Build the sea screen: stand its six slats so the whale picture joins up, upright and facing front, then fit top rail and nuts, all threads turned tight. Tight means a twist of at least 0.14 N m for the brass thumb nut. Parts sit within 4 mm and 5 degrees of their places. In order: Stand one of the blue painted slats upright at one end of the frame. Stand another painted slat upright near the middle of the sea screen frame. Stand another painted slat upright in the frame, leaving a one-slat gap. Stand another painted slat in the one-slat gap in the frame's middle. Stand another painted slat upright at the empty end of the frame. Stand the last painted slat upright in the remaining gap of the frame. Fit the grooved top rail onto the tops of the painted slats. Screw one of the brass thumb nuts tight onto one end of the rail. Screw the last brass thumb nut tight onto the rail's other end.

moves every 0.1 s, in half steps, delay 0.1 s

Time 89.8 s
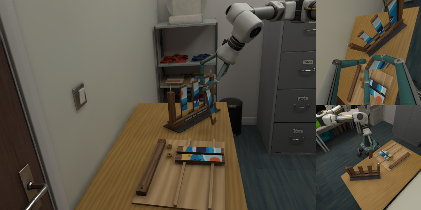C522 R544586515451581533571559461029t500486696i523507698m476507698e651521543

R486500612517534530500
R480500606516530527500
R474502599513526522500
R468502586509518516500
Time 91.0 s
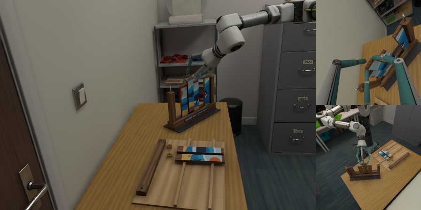C522 R532587552447562557542578454029t500486696i523507698m476507698e652521543

hold
hold
hold
hold
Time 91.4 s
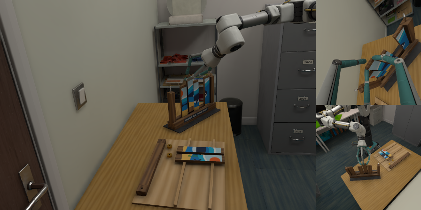C522 R532587553446562557542578455029t500486696i523507698m476507698e652521543

hold
hold
hold
hold
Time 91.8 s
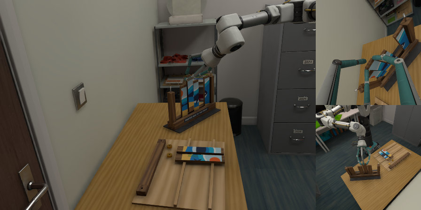C522 R531587552446562557542578455029t500486696i523507698m476507698e652521543

hold
hold
hold
hold
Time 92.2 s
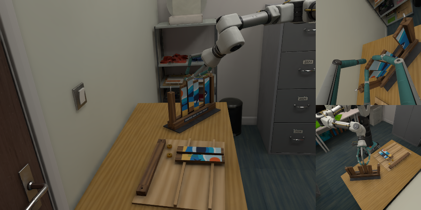C522 R531587552446562557542578455029t500486696i523507698m476507698e652521543

hold
hold
hold
hold
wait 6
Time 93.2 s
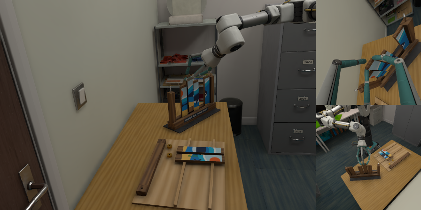C522 R532587552446562557542578455029t500486696i523507698m476507698e652521543

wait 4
R500498500
R497500501
R497504503
R497506503501502498500
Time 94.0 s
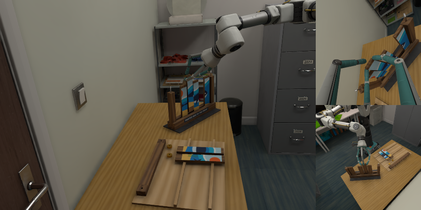C522 R531587553446562557542578455029t500486696i523507698m476507698e651521543

R497506501
R498506499
R498508499
R501512498
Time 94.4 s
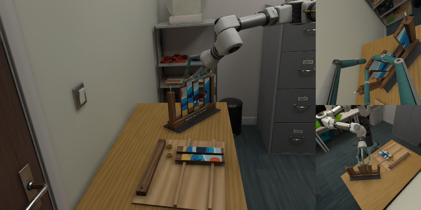C522 R530589554447563558543578454029t500486696i523507698m476507698e650522543

R503512499
R503510497
hold
hold
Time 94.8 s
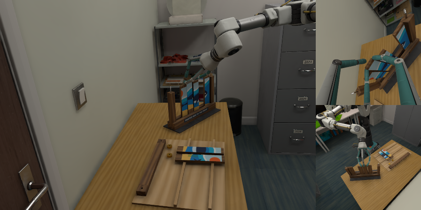C522 R530591554447563558543578454029t500486696i523507698m476507698e650523543

hold
R501498498
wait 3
R511498489
R520500482
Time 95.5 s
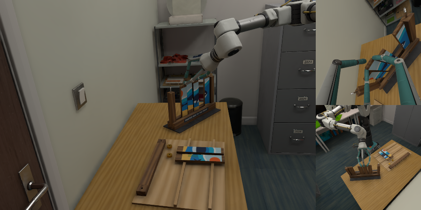C522 R530592554447563558543578454029t500486696i523507698m476507698e649523543

R520506480
R517512483
R509516488499498502500
R504518495i485497496m515497496
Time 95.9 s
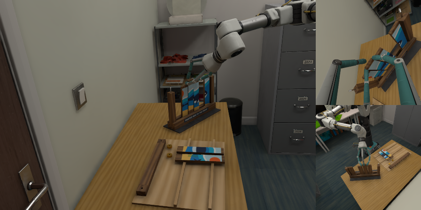C522 R533592551447562558543578455029t500486696i523505698m476505698e650523543

R500516500t500495501i491501498m509501498
R499514502t500485503i499511501m500511501
Rt500480504i506517503m494516503
R501510498i508518503m492518503
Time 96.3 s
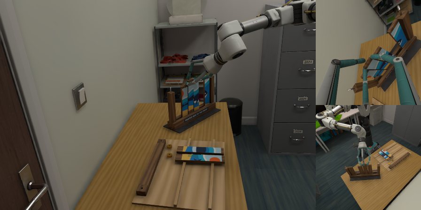C522 R533594551446562557542579455033t500479697i524500697m476501696e651523543

R503508499i509520503m491519503
R503506497t500498500i510521504m490521504
R507504494i513519504m488519504
R510504491i513521504m487520504
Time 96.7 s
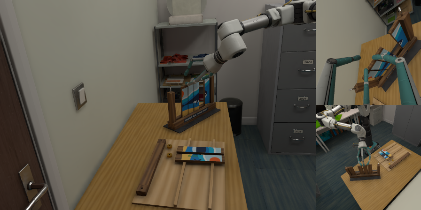C522 R533592551446561558541579455046t500465700i525507697m474507697e651522543

R509506493i513522503m488521503
Ri513523503m489521503
R506512496i512523502m491521502
Ri511522502m493521502
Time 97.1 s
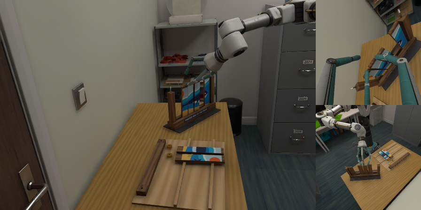C522 R533591550446561558541579455056t500464700i530513699m468513699e652522543

Ri510522502m494521501
R503518497i510522502m494521501
hold
Ri509522501m495520501
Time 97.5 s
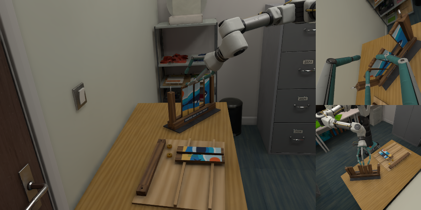C522 R533590550445561558541579455059t500464700i532516699m467517699e652522543

R506520496
R510518491i509522501m495520501
R517516483i508522501m496520501
R518508464497500497500i503508501m500502500
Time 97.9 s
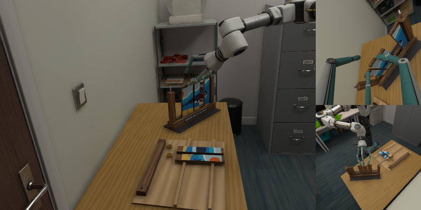C522 R534591550446562557542579455069t500464700i534524700m466528700e652522543

R522494442494500498500i494486500m505485500
R519502415491498497500i492483499m505484499
R509516397486496493500i494488499m504490499
R499530382480494490500m502496499
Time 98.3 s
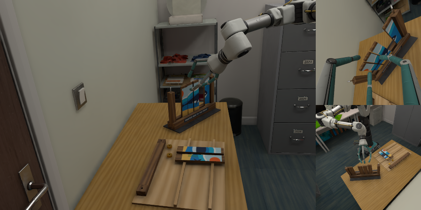C522 R537593543447564555543577453065t500464700i534523700m467522700e651522543

R490540372476494489500i499498500e442534489
R484544370476494491500m500499500
R482546370476494491500
R481548367474494490500
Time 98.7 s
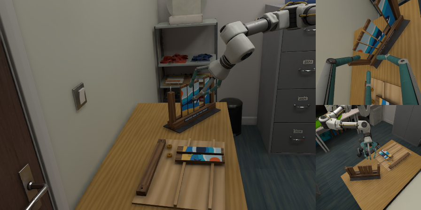C522 R536599523449573546549569446059t500464700i531518700m469518699e643528542

R482550365474494488500
R480550365472492490500
R482550365474492490500
R483548368474492490500
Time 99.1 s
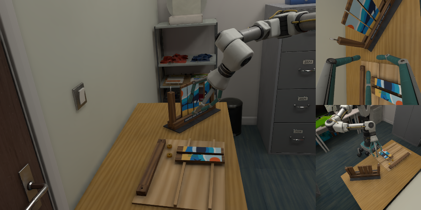C522 R532608501452581533554557438059t500464700i531518700m469518699e631535538

R482548370474494488500
R482550372474494490500
R481550378476494491500
R486550394479494492500e454538464
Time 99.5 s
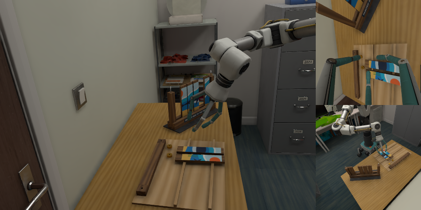C522 R529617480456588520559545433059t500464700i531518700m469518699e620544532

R489546415483496494500
R492538442489496496500
R496528464493498497500
R500518483
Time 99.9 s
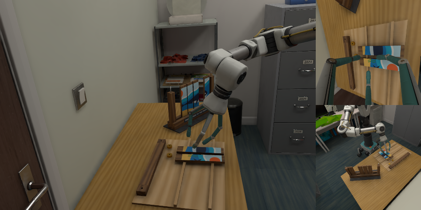C522 R527625465459591510563536431059t500464700i531518700m469518699e613550526

hold
hold
hold
hold
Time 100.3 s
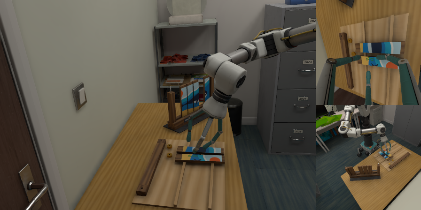C522 R527627463460591508563534430059t500464700i531518700m469518699e613551525

hold
hold
hold
hold
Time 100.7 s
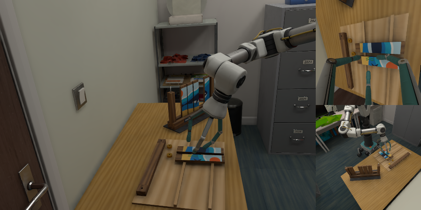C522 R527627463460591508563534430059t500464700i531518700m469518699e613551525

hold
R501504498
R501512498
R501526498
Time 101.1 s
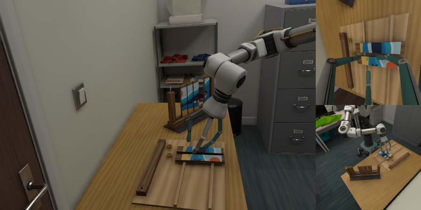C522 R527627463460591508563534430059t500464700i531518700m469518699e613551525

R501534498
R501534496
R501528496
R502516494
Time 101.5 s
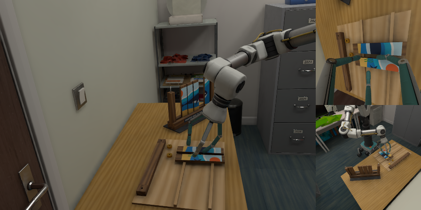C522 R527632463460591508563534430059t500464700i531518700m469518699e613553524

R501506492
R500500489
R499494485
R501486485500498500500
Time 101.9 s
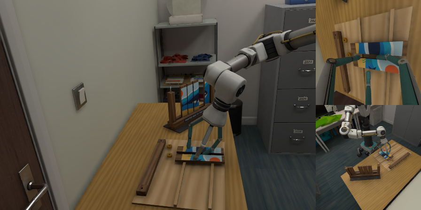C522 R527635462460591508563534430059t500464700i531518700m469518699e613554523

R507478488502494501500
R519476488506486500500
R533478487511478498500
R544484484516468497500
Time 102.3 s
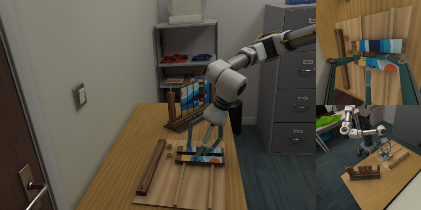C522 R527632460459591508565535433059t500464700i531518700m469518699e612554523

R552488481518462496500
R559492479521458495500
R562494476521456495500
R560494477521456495500
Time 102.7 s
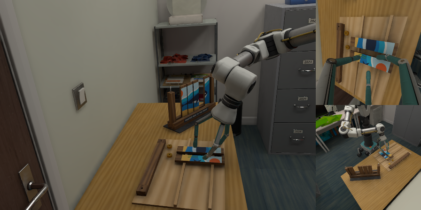C522 R535631457459591508577539450059t500464700i531518700m469518699e613552525

R556496480521460495500
R547496483517468496500
R535496487511476498500
R522496491507486498500
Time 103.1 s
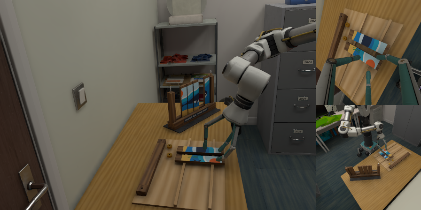C522 R544630454460591509587541473059t500464700i531518700m469518699e614551526

hold
hold
R501498496
hold
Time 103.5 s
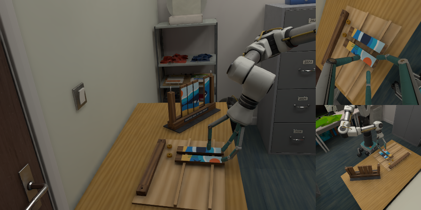C522 R546630454460591510589541479059t500464700i531518700m469518699e614551526

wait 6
R503502499
R501508498
R501518498500498500500
R501526498e504502501
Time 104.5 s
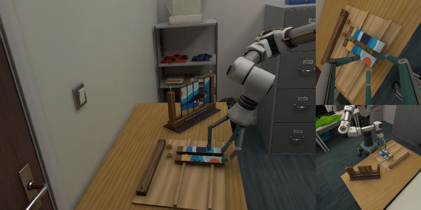C522 R546631453460591509589541479059t500464700i531518700m469518699e614551526

R503530499
R503530499
R501524496
R501516498
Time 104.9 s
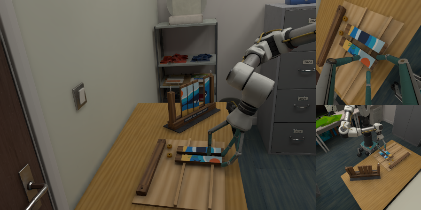C522 R546636453460591509589541480059t500464700i531518700m469518699e614552525

hold
R503504499
hold
Rt500503500i497498500m502499500
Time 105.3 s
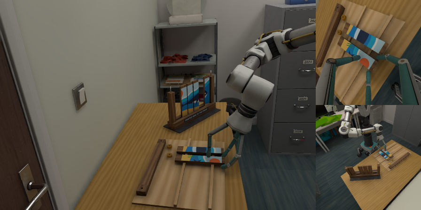C522 R546638453460591509589541480059t500464700i531518700m469518699e614553525

Rt500509500i492495500m507496500
Rt500513500i489494500m510494500
Rt500513500i489494500m510494500
Rt500506500i499500500m500501500
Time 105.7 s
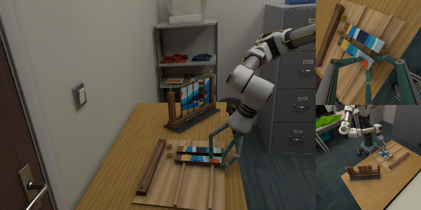C522 R546638453460591509589541480041t500476700i524513700m475514700e614553525

Rt500501499i496499498m504499499
Rt500504498i490495496m510496497
Rt500509497i483491495m516492496
Rt500512496i480490494m520490494
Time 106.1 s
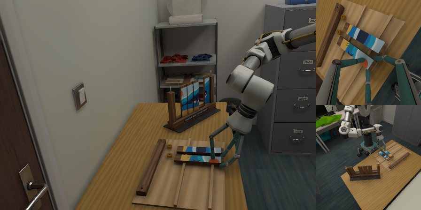C522 R546638453460591509589541480035t500482698i523511699m475512699e614553525

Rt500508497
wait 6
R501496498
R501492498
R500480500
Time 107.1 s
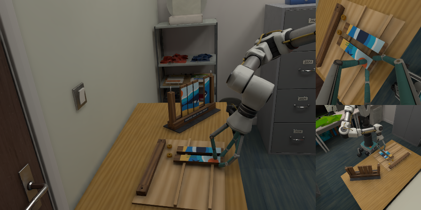C522 R546638453460591509589541480029t500489696i523509699m476509699e614553525

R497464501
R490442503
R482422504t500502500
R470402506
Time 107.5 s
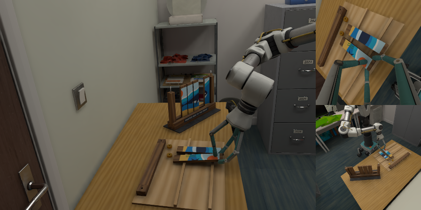C522 R545633454460591509589541480026t500491695i523507699m476508699e614552526

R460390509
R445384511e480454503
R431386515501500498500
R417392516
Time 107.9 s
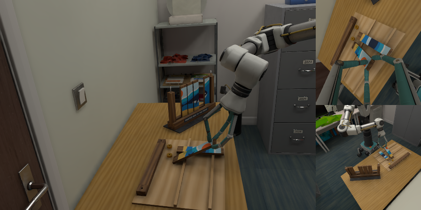C522 R539618455460591509589541480025t500492695i523506699m476507699e612546526

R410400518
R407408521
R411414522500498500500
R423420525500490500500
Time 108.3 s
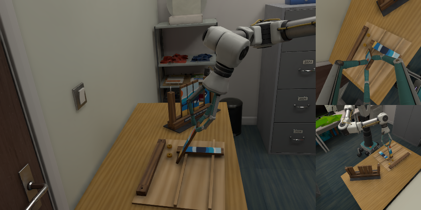C522 R526602459461592509589540480025t500492695i523506699m476507699e606540524

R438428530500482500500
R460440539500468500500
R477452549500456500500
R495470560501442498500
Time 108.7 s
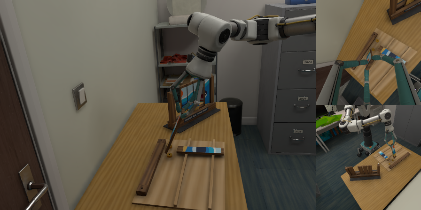C522 R514591463461592506591539487025t500492695i523506699m476507699e603536523

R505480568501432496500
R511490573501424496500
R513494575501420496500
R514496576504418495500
